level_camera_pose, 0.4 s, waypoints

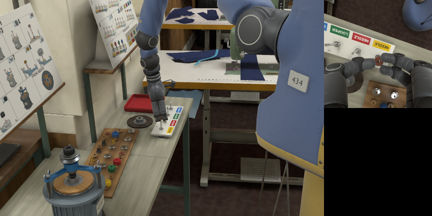R -34 859 1664, 14 99 1, 3 0 -100, 8, tips 0 -16 159, 15 15 161, -15 14 160. Base. Camera 936, -2 44 90, 100 4 0
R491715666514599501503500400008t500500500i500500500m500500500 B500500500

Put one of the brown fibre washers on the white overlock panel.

R490715666514599501503500400000t500503498i500497498m500498499
